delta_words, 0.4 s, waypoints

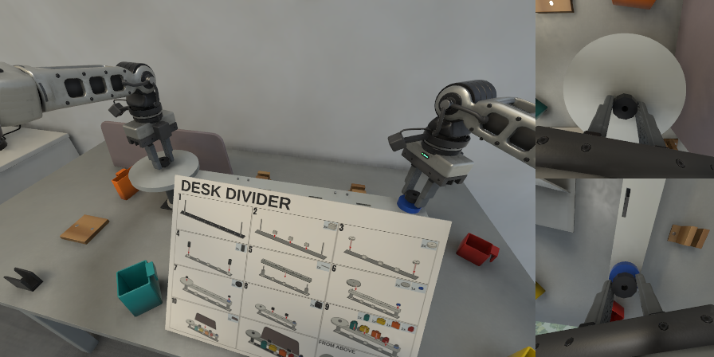R 324 340 375, 0 100 0, -19 0 98, 33. L -280 340 513, 0 100 0, 46 0 89, 33. Base. Head 14 38. Camera 1251, 0 62 79, 100 0 0

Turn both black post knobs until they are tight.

R left 2 away 1 tipaway 1 cw 51 close 6 L away 2 cw 50 close 6 B500500500
